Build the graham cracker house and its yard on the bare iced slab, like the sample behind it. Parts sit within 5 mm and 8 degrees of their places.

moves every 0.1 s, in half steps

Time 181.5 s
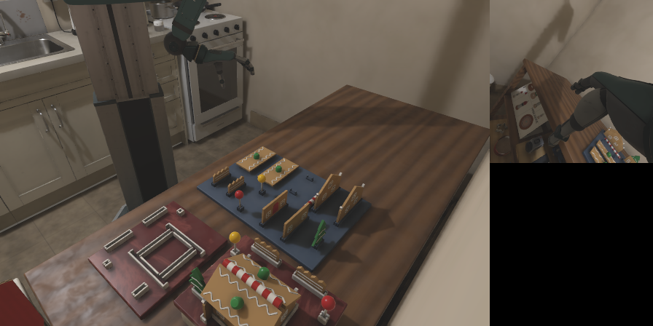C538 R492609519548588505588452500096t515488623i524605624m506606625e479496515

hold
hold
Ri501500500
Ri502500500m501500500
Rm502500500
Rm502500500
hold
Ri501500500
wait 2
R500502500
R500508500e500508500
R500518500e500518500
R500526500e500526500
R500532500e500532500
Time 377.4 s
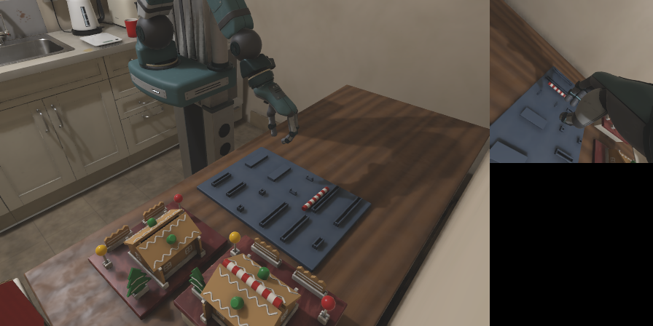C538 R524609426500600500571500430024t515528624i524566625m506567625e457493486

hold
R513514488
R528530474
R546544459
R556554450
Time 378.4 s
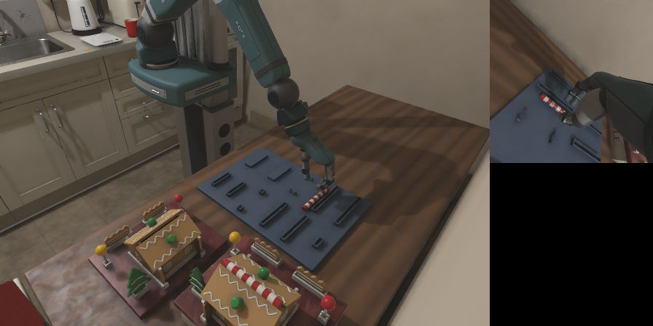C538 R547632406499600501572501431024t515528624i524566625m506567625e477517468

R519536483
R506518494
R503504499
hold
hold
R503508499t500504500i500497500m500496500
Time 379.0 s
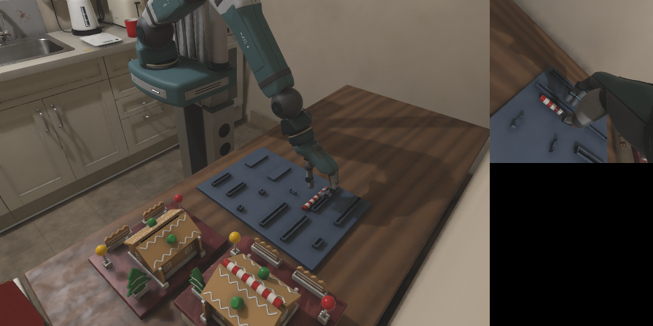C538 R549636404500600500572500431024t515528624i524566625m506567625e479522466

R504516495
R504512495i500497500m500496500
R503504499t500503500i500496500m500496500
R500508500t500503500m500496500
R497514501t500503500i500496500m500496500
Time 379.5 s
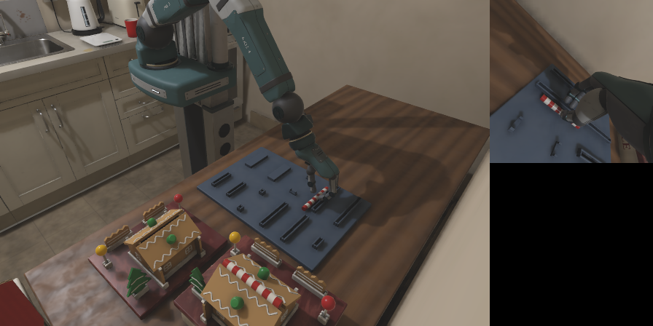C538 R550639404500600500572500431013t515533624i524561625m506561625e480525464

R497514503t500503500i500496500m500496500
R494508506t500503500i500496500m500496500
R490504511t500503500i500501500m500496500
R484504516t500503500m500495500
R483506517t500503500m500495500
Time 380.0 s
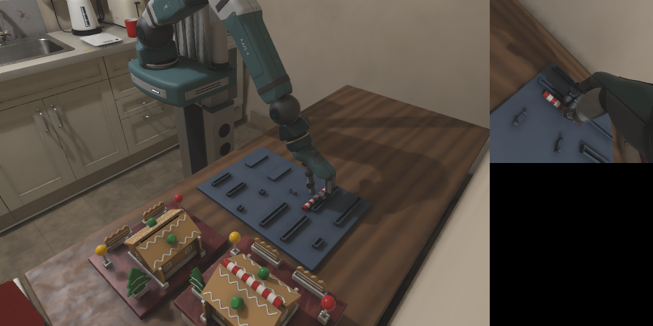C538 R548640405501600499572499431008t515537624i525566627m506554625e480524465

R483504517t500493500i499497498m500510500
R486496514t500490500i498496498m500517500
R492486510i498493497m500514500
R503472499i499499499m500506500
R510468491i500501500
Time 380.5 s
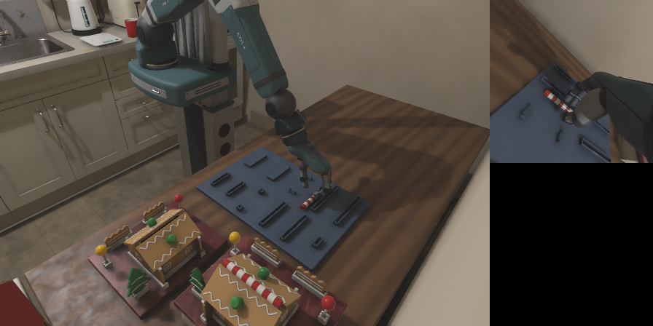C538 R546637407500600500572500431022t515528624i523565624m506567625e478521466

R509478493m500499500
R503492497
hold
hold
R506514496t500504500i500497500m500496500
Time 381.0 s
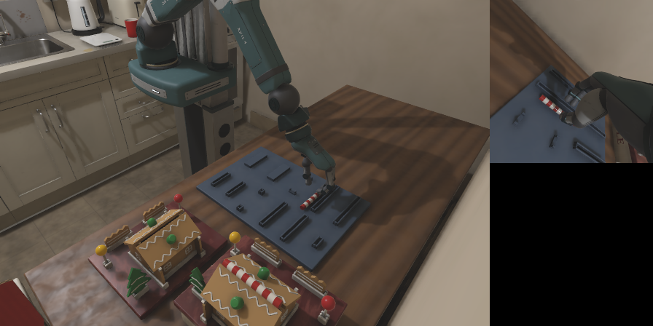C538 R547634406500600500572500431023t515528624i523566625m506566625e478520467

R510528491
R509522493i500497500m500496500
Rt500503500i500497500m500496500
R499506502t500503500i500497500m500496500
R497514501t500503500i500497500m500496500
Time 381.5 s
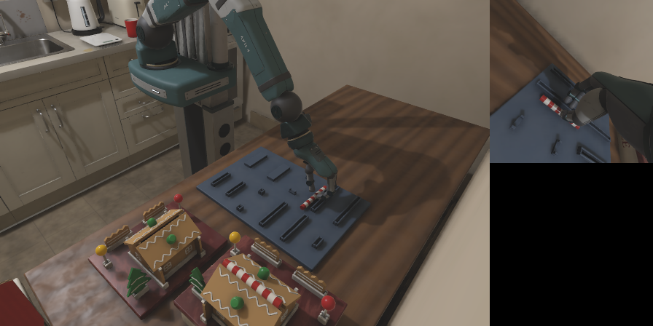C538 R549639405500600500572500431013t515533624i523561625m506560625e480524465

R497514503t500503500i500496500m500496500
R494510506t500503500m500496500
R487506512t500503500i500496500m500495500
R487502512t500503500i500496500m500495500
R487498512t500503500i500496500m500501500
